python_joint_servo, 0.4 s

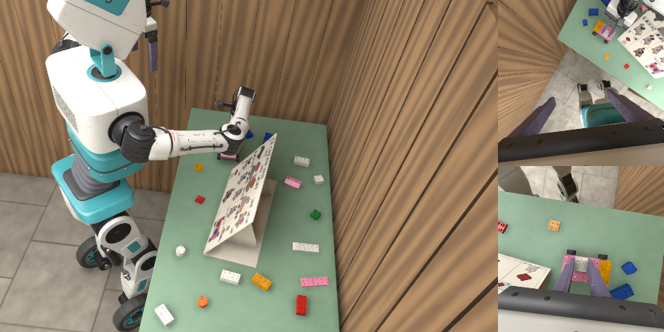R joints 73 13 -85 58 -93 83 -95, 522 -61 816, -16 13 -98, 66 75 -1, 30. L joints 112 35 -60 118 -51 115 -82, 272 138 1195, 0 0 -100, 0 -100 0, 128. Torso joints 383. Base. Camera -354 -1126 2182, 47 49 -74, 79 -60 11
right.servo_j([1.268, 0.232, -1.492, 1.021, -1.615, 1.445, -1.656])
right.gripper.move(0.030)
left.servo_j([1.952, 0.610, -1.051, 2.065, -0.883, 2.007, -1.439])
left.gripper.move(0.128)
torso.move(0.383)
base.move(0.000, 0.000, 0.000)

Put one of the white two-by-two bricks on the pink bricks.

right.servo_j([1.273, 0.233, -1.490, 1.023, -1.612, 1.453, -1.654])
right.gripper.move(0.021)
